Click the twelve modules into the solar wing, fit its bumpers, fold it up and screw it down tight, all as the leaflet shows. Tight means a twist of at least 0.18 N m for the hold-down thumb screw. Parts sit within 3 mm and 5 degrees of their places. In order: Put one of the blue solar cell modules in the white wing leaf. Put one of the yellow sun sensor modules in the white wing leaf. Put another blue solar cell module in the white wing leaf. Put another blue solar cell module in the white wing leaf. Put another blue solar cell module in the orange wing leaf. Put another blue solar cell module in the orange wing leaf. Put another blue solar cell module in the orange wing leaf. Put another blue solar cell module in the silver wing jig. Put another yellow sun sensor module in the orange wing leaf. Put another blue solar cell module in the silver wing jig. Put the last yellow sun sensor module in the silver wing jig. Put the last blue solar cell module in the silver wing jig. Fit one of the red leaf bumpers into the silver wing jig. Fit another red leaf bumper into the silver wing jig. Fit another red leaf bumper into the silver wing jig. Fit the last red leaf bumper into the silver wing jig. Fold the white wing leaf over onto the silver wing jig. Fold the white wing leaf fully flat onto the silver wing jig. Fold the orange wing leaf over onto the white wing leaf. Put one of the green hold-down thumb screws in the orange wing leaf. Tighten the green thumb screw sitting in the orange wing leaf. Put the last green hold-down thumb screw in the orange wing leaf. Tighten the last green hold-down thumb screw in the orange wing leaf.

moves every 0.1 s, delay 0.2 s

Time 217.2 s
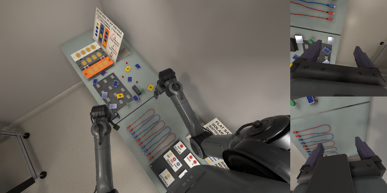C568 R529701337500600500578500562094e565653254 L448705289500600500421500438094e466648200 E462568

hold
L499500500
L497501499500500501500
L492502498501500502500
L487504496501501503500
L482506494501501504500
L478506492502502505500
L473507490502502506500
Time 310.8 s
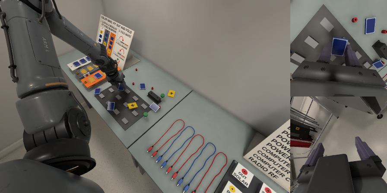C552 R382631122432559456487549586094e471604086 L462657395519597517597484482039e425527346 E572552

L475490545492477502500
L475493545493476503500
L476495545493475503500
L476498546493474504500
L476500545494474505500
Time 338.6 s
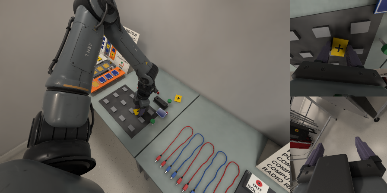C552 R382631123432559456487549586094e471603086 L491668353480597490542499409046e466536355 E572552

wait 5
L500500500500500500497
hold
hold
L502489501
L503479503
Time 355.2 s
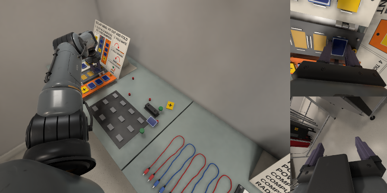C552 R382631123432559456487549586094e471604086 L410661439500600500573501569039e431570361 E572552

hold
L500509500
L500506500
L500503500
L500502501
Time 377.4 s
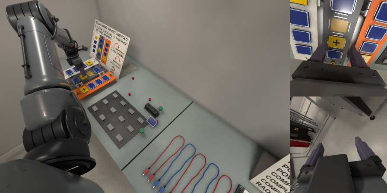C552 R382631123432559456487549586094e471603086 L393651419500600501568501426065e419543351 E572552

L545499474502499497500
L546499474502499498500
L547499474502500498500
L547499474502500497500
L546499473502500497500
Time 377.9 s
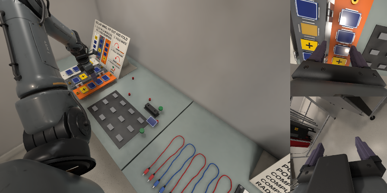C552 R382631123432559456487549586094e471603086 L416650406503600506568502427068e422528345 E572552

L547500473502500497500
L547501474502500497500
L547502474502499497500
L547502473501499497500
L546502474501500497500
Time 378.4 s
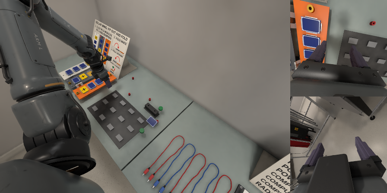C552 R382631122432559456487549586094e471603086 L442650392509599511569502427068e424520340 E572552

L546503474502500498500
L547504474502500498500
L547504473501500498500
L546504473501500498500
L546504474502500498500e513510513
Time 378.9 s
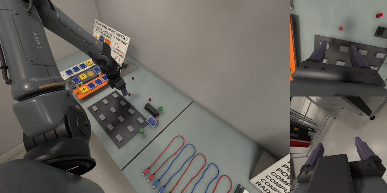C552 R382631123432559456487549586094e471603086 L465652379512598514569502428068e426520340 E572552

L546504474502500497500e515513515
L547504474502500497500
L547504473502500497500
L546504473502500498500
L546504474502499498500e527529521
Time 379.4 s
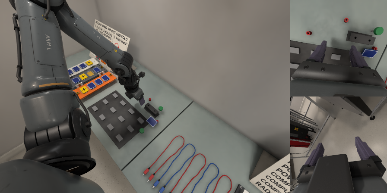C552 R382631123432559456487549586094e471603086 L493654363517597518569501428068e433527348 E572552

L545503476502499497500e533526517
L542503478502500497500e539518511
L534502482502500498500e539507504
L525502485
L514501491
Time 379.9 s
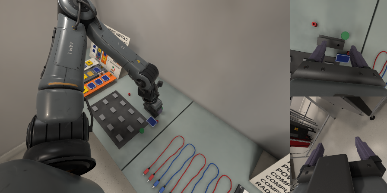C552 R382631123432559456487549586094e471604086 L517656349521595522570501429068e449540358 E572552

hold
hold
hold
hold
B497499500
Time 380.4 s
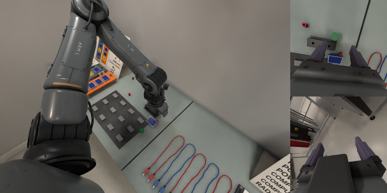C552 R382631123432559456487549586094e471603086 L522657346521595522570501429068e459540357 E572552

B486494500
B473487500
L496502496 B463482501
B462482501
B471486500
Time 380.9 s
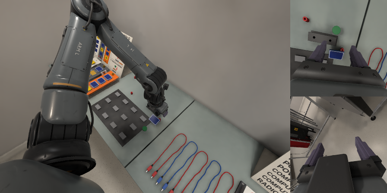C551 R383632123432559456487549586094e471604085 L522656347522595522570501429068e458540357 E571552

B486493500
hold
hold
hold
hold
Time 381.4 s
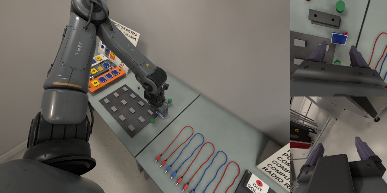C552 R382631123432559456487549586094e471604086 L522656346522595522570501429068e459540357 E572552

hold
hold
hold
hold
hold
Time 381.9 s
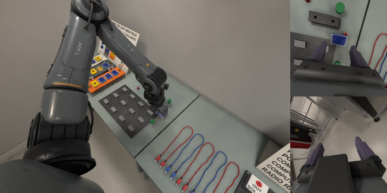C552 R382631122432559456487549586094e471603086 L522656346521595522570501429068e459540357 E572552

L502507502500500499500
L504514504500501498500
L504517504
L503516503
L504515504
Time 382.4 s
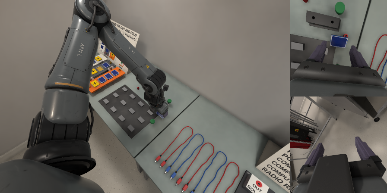C552 R382631123432559456487549586094e471603086 L523660347523595522570500428068e459542358 E571552

L504513503
L502511503
L502508502
L501504501
hold
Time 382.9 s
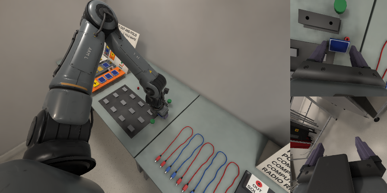C552 R382631123432559456487549586094e471603086 L524668349523595522570500428068e464546359 E571552

L500500500
L500500500500500500485
hold
hold
hold
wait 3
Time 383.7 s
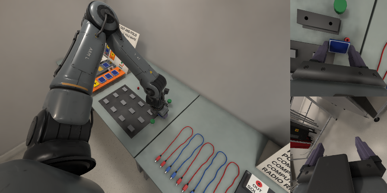C552 R382631123432559456487549586094e471603086 L525668349523595522570500428059e465547359 E572552

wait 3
L497491498
L494480496
L488474499
L480475504500500501500e467487497
L471482513499500502500e464481493
